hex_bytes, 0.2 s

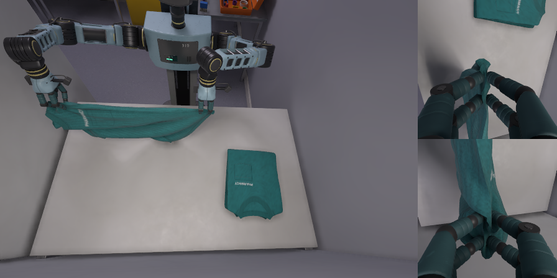R -515 696 455, 0 97 -24, 1 -24 -97, 0, tips 20 -8 131, 19 8 132, -19 6 126, -19 -11 127. L 46 696 463, 0 97 -24, 2 -24 -97, 0, tips 19 4 131, 19 -11 131, -19 -13 131, -19 4 132. Base. Camera 1056, 8 90 43, 100 -9 0

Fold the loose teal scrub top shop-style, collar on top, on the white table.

800800800800800800FFF800800800800800800800800800800800800800800800800800800FFF800800800800800800800800800800800800800800800
